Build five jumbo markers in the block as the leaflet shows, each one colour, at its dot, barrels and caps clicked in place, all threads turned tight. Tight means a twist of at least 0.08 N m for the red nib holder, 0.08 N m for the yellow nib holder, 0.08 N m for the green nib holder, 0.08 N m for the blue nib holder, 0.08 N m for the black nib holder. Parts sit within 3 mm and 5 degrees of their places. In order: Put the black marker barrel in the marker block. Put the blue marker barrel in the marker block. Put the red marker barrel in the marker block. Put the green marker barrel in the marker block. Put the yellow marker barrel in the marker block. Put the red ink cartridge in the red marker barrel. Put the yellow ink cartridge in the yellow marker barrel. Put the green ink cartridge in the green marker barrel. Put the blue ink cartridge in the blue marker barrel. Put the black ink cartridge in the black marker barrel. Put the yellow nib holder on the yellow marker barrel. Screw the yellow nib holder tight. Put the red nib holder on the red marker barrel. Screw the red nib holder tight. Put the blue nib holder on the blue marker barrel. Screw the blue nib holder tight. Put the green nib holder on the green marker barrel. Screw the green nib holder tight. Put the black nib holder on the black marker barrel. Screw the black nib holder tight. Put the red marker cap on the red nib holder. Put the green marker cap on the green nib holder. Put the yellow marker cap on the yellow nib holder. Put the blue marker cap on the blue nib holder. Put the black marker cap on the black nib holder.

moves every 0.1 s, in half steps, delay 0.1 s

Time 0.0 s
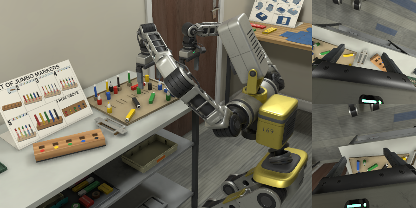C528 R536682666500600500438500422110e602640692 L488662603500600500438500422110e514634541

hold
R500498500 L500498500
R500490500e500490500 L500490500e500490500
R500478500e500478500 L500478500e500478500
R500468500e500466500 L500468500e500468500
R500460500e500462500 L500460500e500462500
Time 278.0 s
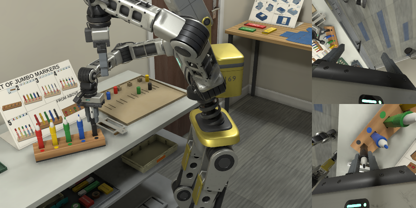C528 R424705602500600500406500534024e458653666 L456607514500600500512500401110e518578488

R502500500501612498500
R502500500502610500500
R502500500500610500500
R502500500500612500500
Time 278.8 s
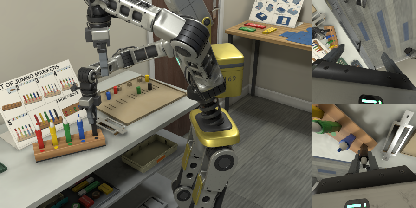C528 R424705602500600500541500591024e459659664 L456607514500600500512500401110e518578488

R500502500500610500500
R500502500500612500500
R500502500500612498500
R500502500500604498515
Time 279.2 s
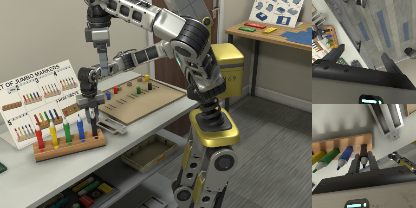C528 R424705602500600500595500532024e460662663 L456607514500600500512500401110e518578488

R500500500500566500500
R500500500500526500500
hold
R500500500500492500500
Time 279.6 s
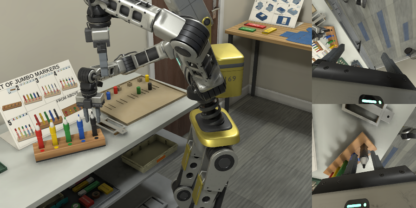C528 R424705602500600500598500483039e461665662 L456607514500600500512500401110e518578488

R500500500500456500500
R500500500500418500500
R500500500500400500500
R500500500500398500500
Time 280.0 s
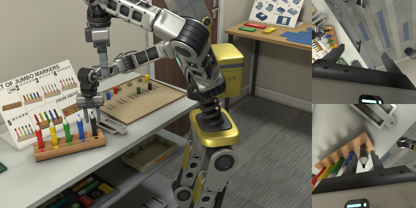C528 R424705602500600500599500513039e461663663 L456607514500600500512500401110e518578488

R500500500500398500500
R500500500500398500500
R500500500500396500500
R500500500500396500500
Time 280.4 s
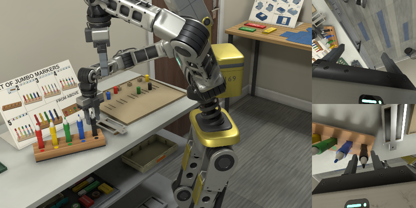C528 R424705602500600500563500578039e460659664 L456607514500600500512500401110e518578488

R500500500500398500500
R500500500500398500500
R500500500500396500500
R500498500498396500500
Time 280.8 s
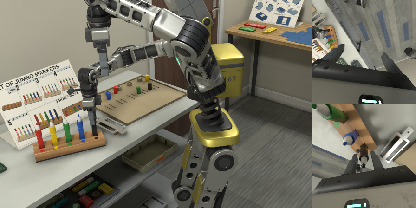C528 R424705602500600500492500600039e459656665 L456607514500600500512500401110e518578488

R500498500498398499500
R500500500500398500500
R500500500500398500500
R500500500500396500500
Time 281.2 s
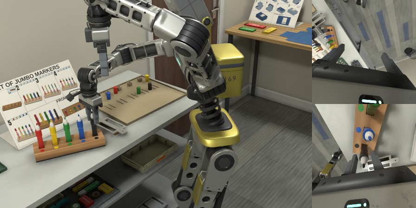C528 R424705602500600500426500567039e458653665 L456607514500600500512500401110e518578488

R500500500500396500500
R500500500500398500500
R500500500500398500500
R500500500500396500500
